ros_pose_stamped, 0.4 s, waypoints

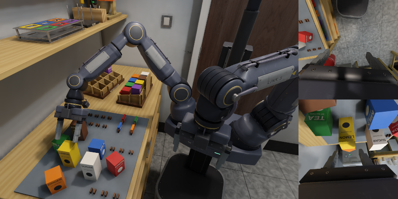R 508 -507 147, 64 20 -74, -29 96 0, 63. L 445 -33 267, 0 0 -100, 0 100 0, 110. Base. Camera 777 -37 655, -75 -34 -57, -44 89 5
right_pose: {position: {x: 0.5077, y: -0.5075, z: 0.1466}, orientation: {x: -0.136, y: 0.924, z: 0.054, w: 0.354}}
right_gripper: {position: 0.0630}
left_pose: {position: {x: 0.4451, y: -0.0332, z: 0.2670}, orientation: {x: 0.000, y: -1.000, z: -0.001, w: 0.001}}
left_gripper: {position: 0.1100}
base: {forward: 0.0000, left: 0.0000, turn_left: 0.000}

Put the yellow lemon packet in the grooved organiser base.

right_pose: {position: {x: 0.5110, y: -0.5064, z: 0.1142}, orientation: {x: -0.142, y: 0.922, z: 0.054, w: 0.355}}
left_pose: {position: {x: 0.4449, y: -0.0335, z: 0.2671}, orientation: {x: 0.000, y: -1.000, z: -0.001, w: 0.001}}
base: {forward: -0.0002, left: -0.0001, turn_left: 0.000}
